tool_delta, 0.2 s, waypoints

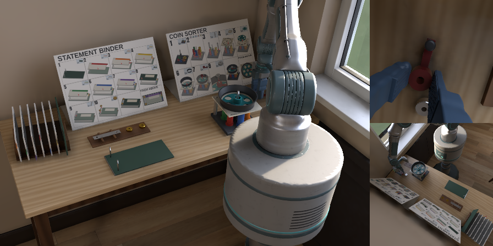R 362 1053 1651, 0 100 0, 34 0 -94, 31. Base. Camera 1076, 2 59 81, 100 -3 0

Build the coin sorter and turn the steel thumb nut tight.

R486512418500500500490 B500500500
